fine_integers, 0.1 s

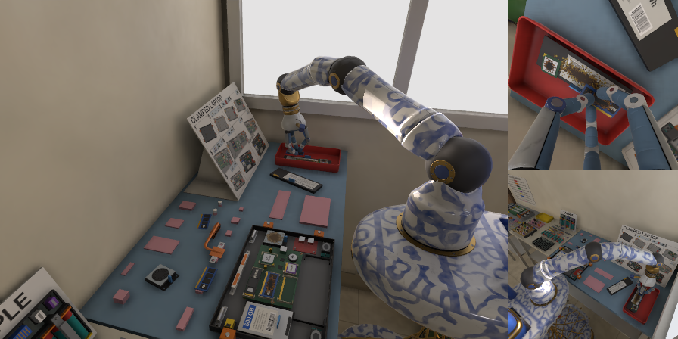R 433 -464 854, -21 0 -98, 98 -1 -21, 13, tips 0 -7 144, 17 5 146, -19 6 146. Base. Camera 303 649 1401, 23 -84 -50, -97 -26 0
43282,-46384,85365,-21210,-20985,2237,1327,0,-656,14362,1685,493,14611,-1869,650,14620,0,0,0

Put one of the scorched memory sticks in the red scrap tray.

43285,-46388,85006,-21193,-21024,2224,3,0,-629,14341,706,452,14241,-871,490,14240,-5,-18,0
